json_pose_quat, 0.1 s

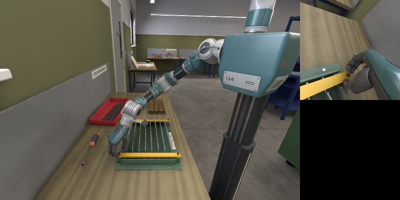R 530 -234 59, 0 -3 -100, 96 28 -1, 21, tips 15 29 124, 24 65 125, 6 65 126, -10 41 66, -21 40 59. Base. Camera 676 290 553, -48 -79 -38, -86 51 2
{"arm": {"position": [0.530, -0.234, 0.059], "rotation": [0.007, 0.600, 0.800, -0.013], "gripper": 0.021, "thumb": [0.015, 0.029, 0.124], "index": [0.024, 0.065, 0.125], "middle": [0.006, 0.065, 0.126], "ring": [-0.010, 0.041, 0.066], "little": [-0.021, 0.040, 0.059]}, "base": [0.000, 0.000, 0.000]}

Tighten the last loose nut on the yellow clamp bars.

{"arm": {"position": [0.530, -0.236, 0.059], "rotation": [0.004, 0.460, 0.888, -0.008], "thumb": [0.015, 0.028, 0.124], "index": [0.024, 0.064, 0.125], "middle": [0.006, 0.065, 0.125], "little": [-0.021, 0.039, 0.058]}}
